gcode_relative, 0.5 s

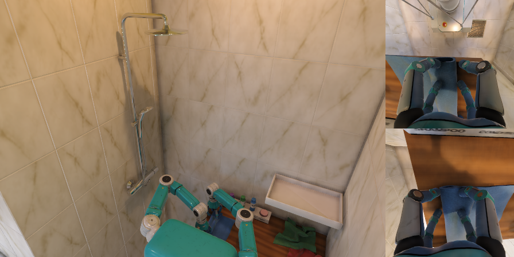R 487 72 25, 0 -9 -100, -70 -71 6, 50, tips 0 -32 123, 31 0 123, 0 32 123, -32 0 123. L 294 63 25, 1 -11 -99, -70 71 -8, 50, tips 0 32 123, 32 0 123, 0 -32 123, -32 0 123. Base. Camera -615 -357 1357, 77 42 -49, 47 -88 0

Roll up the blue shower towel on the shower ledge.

T1 G91 G1 X-0.4 Y-0.7 Z-5.3 A0.0 B0.0 C0.0 S50.6
T2 G91 G1 X0.0 Y-0.3 Z-5.0 A0.0 B0.0 C0.0 S46.5
T2 M100 (middle) 0.0 6.0 0.6
T2 M100 (ring) 5.7 0.0 1.1
